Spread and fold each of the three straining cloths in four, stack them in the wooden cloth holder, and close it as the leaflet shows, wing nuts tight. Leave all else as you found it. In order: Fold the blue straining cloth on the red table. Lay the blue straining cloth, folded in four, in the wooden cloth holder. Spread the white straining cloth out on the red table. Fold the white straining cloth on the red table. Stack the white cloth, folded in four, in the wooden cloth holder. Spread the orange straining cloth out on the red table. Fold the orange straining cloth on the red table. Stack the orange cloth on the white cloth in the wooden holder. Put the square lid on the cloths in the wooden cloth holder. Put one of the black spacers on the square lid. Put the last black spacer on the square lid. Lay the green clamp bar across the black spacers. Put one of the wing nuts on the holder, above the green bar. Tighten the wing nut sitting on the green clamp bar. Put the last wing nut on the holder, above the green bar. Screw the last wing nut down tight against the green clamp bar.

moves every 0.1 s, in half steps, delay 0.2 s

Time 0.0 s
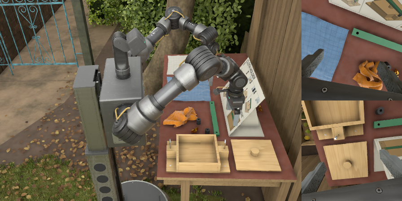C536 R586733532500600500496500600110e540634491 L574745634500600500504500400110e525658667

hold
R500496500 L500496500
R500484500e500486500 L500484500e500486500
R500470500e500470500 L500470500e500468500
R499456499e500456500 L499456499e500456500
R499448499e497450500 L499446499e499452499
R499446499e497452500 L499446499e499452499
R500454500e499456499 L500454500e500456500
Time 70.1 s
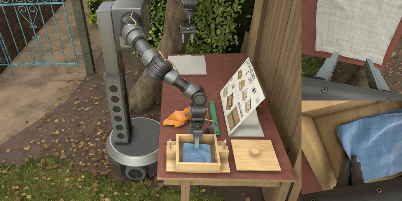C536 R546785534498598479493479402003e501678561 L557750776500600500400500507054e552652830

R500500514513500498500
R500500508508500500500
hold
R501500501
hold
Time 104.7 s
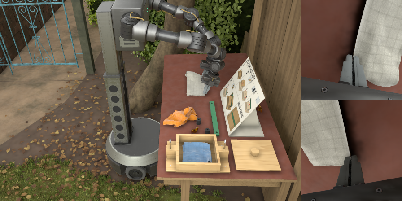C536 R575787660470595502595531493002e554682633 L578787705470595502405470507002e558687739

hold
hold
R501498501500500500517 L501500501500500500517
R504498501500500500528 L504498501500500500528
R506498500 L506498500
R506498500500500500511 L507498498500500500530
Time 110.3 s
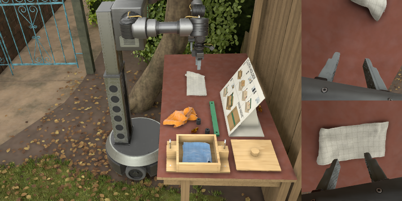C536 R566753689500600500503500400051e557659635 L569754748499600500400499507049e566658802

hold
hold
hold
hold
R496506496 L497504494497508500500
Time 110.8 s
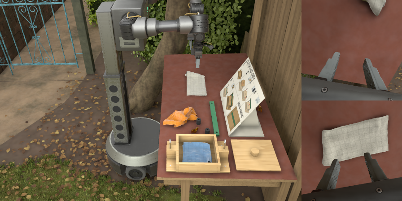C536 R565752691500600500493500400051e557657637 L568752751500600501400500507049e565657805

R493512490500500500497 L494510489497518500500
R490518485 L491514483497526500500
R488520480 L491518478496532499500
R485524478 L489520476496536499500
R484524479 L488520478494536500500
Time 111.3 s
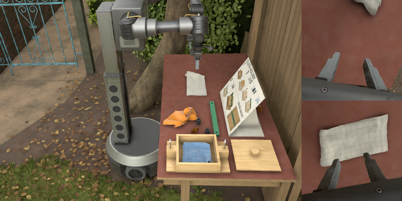C536 R564754689500600500493500400048e557658635 L567754749500600499402500518049e565658804

R484524479 L488520478494536500500
R485524481500500500497 L489520476494536497500
R487524479 L488520475494536497500
R485524478 L488518475494536497500
R485522478 L489518476496536499500
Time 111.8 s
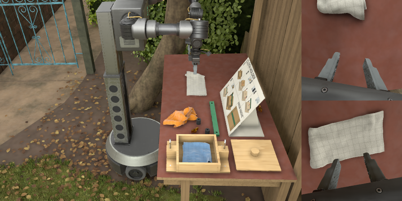C536 R560760684500600500493500400048e556663630 L564759742500600494412502548049e566663801

R484524479500500500497 L488520478494536497500e502512483
R485524481 L488520478496536496500
R485524481 L489520476496536496500
R484524479 L488520475494536497500
R487522479 L489520476494534497500
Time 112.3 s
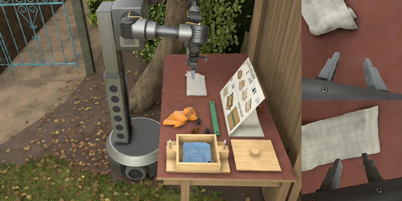C536 R556767678500600500493500400042e555667625 L561764736500600490433507574049e567666797

R487522479 L488518478494534494500
R484524479500500500497 L488520478494536494500
R484524479 L487520476494536494500
R485524481 L489518476494536494500
R487524479 L489518476494536494500
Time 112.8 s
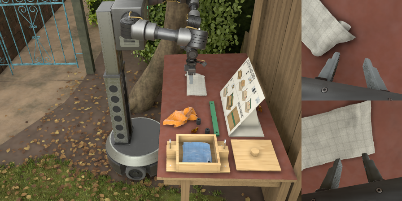C536 R553773673500600500493500400040e553672621 L558770730499599486460513591049e567671793

R484524479 L489520476494534494500
R487522479 L488520478496534493500e502512480
R485522481500500500497 L488520478496534493500e502510477
R488518483 L491514480496528496500
R491512489 L494508486497518497500
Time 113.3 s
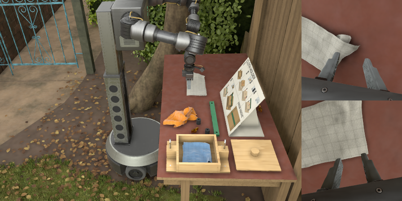C536 R549779667500600500493500400039e551677616 L555775724499598481491518598049e567676789

L497506494499510499500
R499502499
hold
hold
hold
